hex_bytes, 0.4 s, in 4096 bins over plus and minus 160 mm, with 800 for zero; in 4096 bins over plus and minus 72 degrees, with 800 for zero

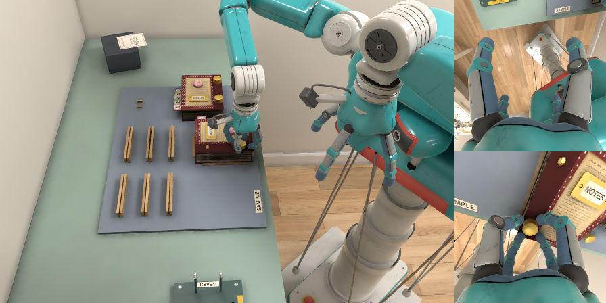R 65 809 741, -1 100 0, 33 0 94, 33, tips 0 -23 124, 23 0 123, 0 23 124, -23 0 123. L 215 486 432, 0 100 0, -65 0 76, 126, tips 0 73 123, 73 0 123, 0 -73 123, -73 0 123. Base. Camera 883, 2 75 66, 100 -3 0

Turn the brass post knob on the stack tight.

7FB8028077FC8007CFC908008378007C28008008007BE801832800801800800800800800800000800800800800800800800800800800800800800800800
